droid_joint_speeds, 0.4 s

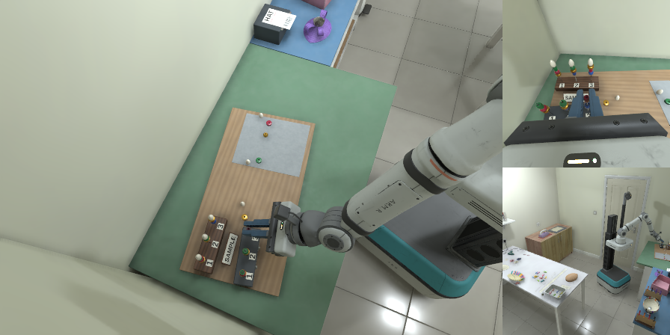R joints -68 51 97 -121 34 -32, 425 622 123, 69 45 -56, 55 -84 -1, 10. Torso joints 478. Camera 275 721 900, 30 -26 -92, -73 -68 -5

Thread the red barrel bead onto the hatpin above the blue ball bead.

[0.00, 0.08, -0.02, -0.08, 0.03, 0.09, 0.74, 0.000]
